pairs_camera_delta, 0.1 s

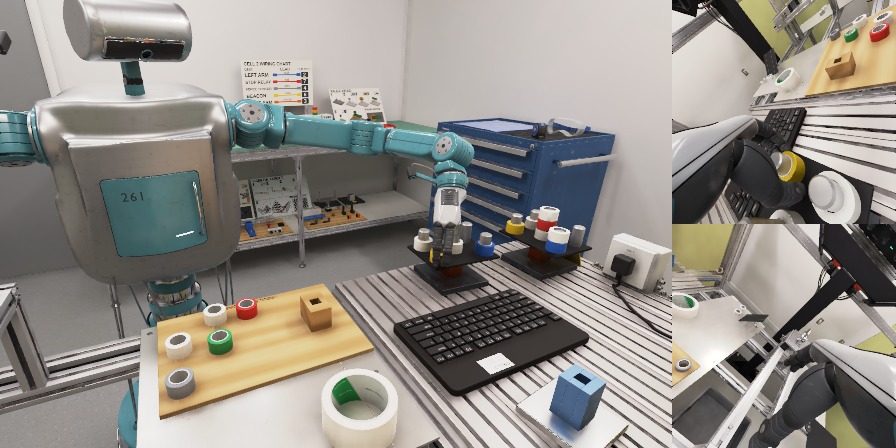R -435 -46 412, 0 92 38, 43 34 -84, 96, tips 15 -12 123, 21 106 124, 4 106 125. L 218 62 801, 0 92 38, 18 -38 91, 45, tips 15 -17 124, 24 -77 125, 7 -77 125. Camera 453, 0 -92 -38

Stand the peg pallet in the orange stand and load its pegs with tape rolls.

R: position x=+0 y=+0 z=+0 | L: position x=+0 y=-5 z=-2 grip=+1 thumb thumb_x=+0 thumb_y=+1 thumb_z=+0 index index_x=+0 index_y=-1 index_z=+0 middle middle_x=+0 middle_y=+0 middle_z=+0
